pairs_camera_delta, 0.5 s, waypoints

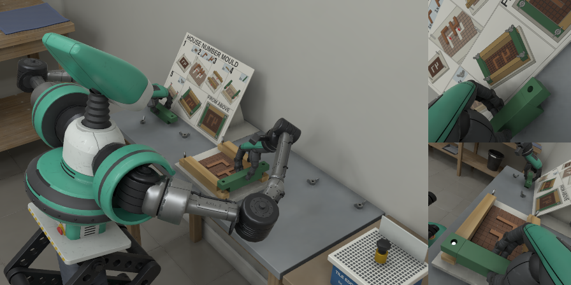R 93 95 1715, -22 89 40, -58 -45 68, 22, tips 16 27 125, 24 64 126, 6 64 125, -10 43 56, -22 42 51. L -202 -128 2129, 0 61 79, -81 47 -36, 23, tips 15 -27 124, 23 -65 125, 7 -65 125, -10 -43 56, -22 -42 51. Base. Camera 1089, 0 -84 -55

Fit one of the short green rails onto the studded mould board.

R: position x=+0 y=+3 z=+2 rotation rx=+0.0 ry=+0.0 rz=+0.0 grip=-14 thumb thumb_x=+3 thumb_y=+24 thumb_z=-7 index index_x=-2 index_y=-13 index_z=-4 middle middle_x=-1 middle_y=-10 middle_z=-4 ring ring_x=+0 ring_y=+0 ring_z=+0 little little_x=+1 little_y=-1 little_z=+1 | L: position x=+0 y=+0 z=+0 grip=-15 thumb thumb_x=+2 thumb_y=-21 thumb_z=-7 index index_x=-2 index_y=+12 index_z=-3 middle middle_x=-2 middle_y=+10 middle_z=-3 ring ring_x=+0 ring_y=+1 ring_z=+0 little little_x=+0 little_y=+0 little_z=+0 | base forward=+0 left=+0 turn_left=+0.1
